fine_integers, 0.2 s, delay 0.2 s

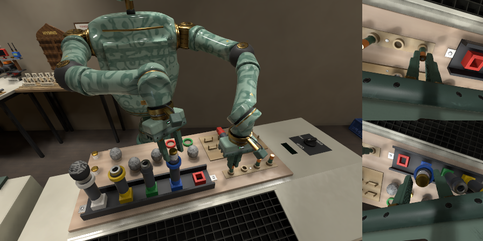R 568 60 172, 22 13 -97, 50 -86 0, 42. L 565 272 51, 0 0 -100, 0 -100 0, 13. Base. Camera 902 18 523, -80 17 -58, 23 97 -4
56784,6004,17246,-29466,-7926,-3752,4242,56538,27197,5056,31392,44,24,1268,0,0,0

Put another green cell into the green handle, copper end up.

56707,6063,18684,-29465,-7928,-3756,4242,56536,27186,5062,31400,40,41,13,0,-1,1
